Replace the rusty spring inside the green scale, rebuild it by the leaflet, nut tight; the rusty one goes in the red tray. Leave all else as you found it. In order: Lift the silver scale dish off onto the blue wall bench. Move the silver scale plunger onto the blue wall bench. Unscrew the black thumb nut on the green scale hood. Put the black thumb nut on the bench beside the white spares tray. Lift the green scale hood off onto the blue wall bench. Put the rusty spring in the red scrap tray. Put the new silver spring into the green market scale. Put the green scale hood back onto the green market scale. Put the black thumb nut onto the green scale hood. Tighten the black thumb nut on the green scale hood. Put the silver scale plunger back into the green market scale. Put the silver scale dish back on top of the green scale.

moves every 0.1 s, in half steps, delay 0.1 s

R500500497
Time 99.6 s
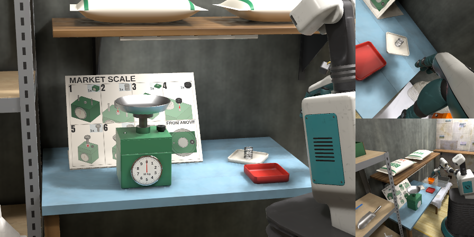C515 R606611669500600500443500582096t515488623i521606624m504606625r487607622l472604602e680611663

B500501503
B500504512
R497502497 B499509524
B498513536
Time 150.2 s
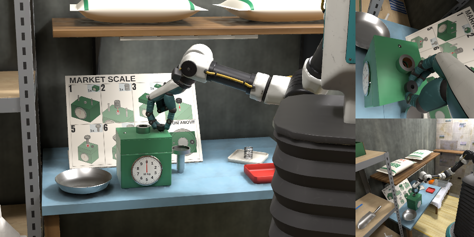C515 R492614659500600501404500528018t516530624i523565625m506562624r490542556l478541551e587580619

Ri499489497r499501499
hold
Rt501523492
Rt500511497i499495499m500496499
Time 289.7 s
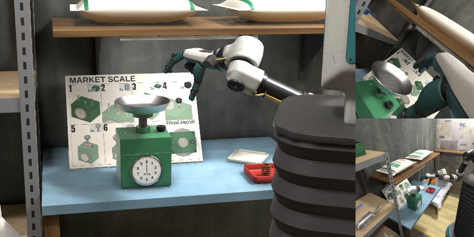C515 R505579638456581539440441554090t515494625i524599626m507599625r490540566l478539559e614592596

hold
hold
hold
R507504508
hold
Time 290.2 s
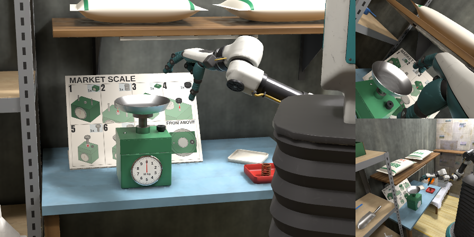C515 R505579638456581539440441554090t515494625i524599626m507599625r490540566l478539559e614592597

hold
hold
hold
hold
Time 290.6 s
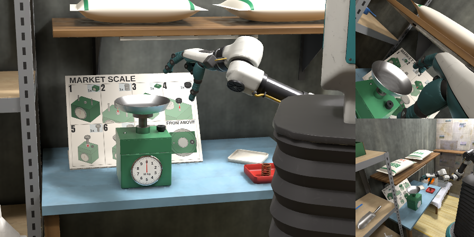C515 R505579638456581539440441554090t515494625i524599626m507599625r490540566l478539559e614592597

hold
hold
hold
hold
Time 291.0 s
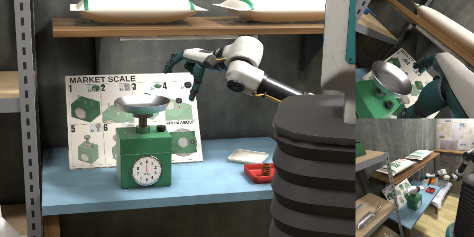C515 R505579638456581539440441554090t515494625i524599626m507599625r490540566l478539559e614592597

done
